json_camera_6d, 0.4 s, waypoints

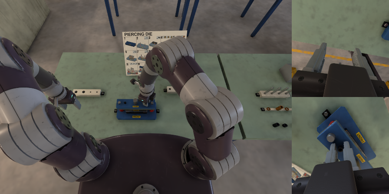R 4 30 828, 1 49 87, -46 78 -43, 18. L -384 49 747, 0 49 87, 100 -1 0, 63. Base. Head -1 61. Camera 1733, 0 -48 -88
{"right": {"position": [0.004, 0.030, 0.828], "rotation": [0.886, 0.404, -0.229, -0.464, 0.776, -0.428], "gripper": 0.018}, "left": {"position": [-0.384, 0.049, 0.747], "rotation": [-0.014, -0.872, 0.489, 1.000, -0.014, 0.004], "gripper": 0.063}, "base": [0.000, 0.000, 0.000], "head": [-0.012, 1.066]}

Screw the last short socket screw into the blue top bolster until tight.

{"right": {"position": [0.003, 0.029, 0.826], "rotation": [0.896, -0.388, 0.213, 0.443, 0.783, -0.437], "gripper": 0.018}, "left": {"position": [-0.384, 0.049, 0.748], "rotation": [-0.014, -0.872, 0.489, 1.000, -0.013, 0.005], "gripper": 0.063}, "base": [0.000, 0.000, 0.000], "head": [-0.013, 1.066]}
